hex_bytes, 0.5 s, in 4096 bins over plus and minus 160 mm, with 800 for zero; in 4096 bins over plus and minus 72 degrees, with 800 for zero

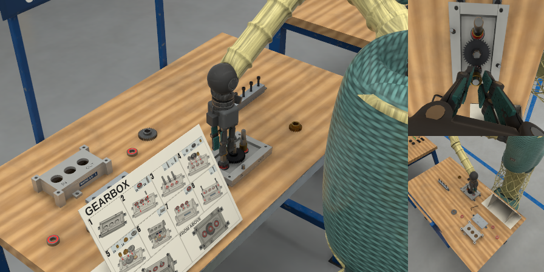R 31 1144 1468, 0 100 0, 59 0 -81, 21. Base. Camera 1242, -1 60 80, 100 2 0

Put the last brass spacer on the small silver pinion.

80080888C800800800E38800800800
